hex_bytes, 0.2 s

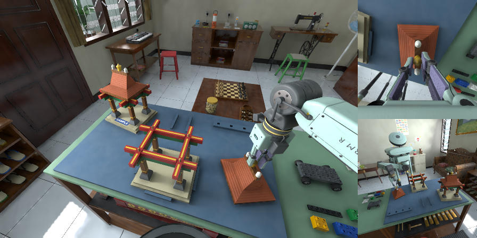R 250 424 276, 0 100 0, 100 0 10, 19. Base. Camera 565, 0 66 75, 100 0 0

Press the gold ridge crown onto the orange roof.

8078027F67FF7E9800FFF800800800
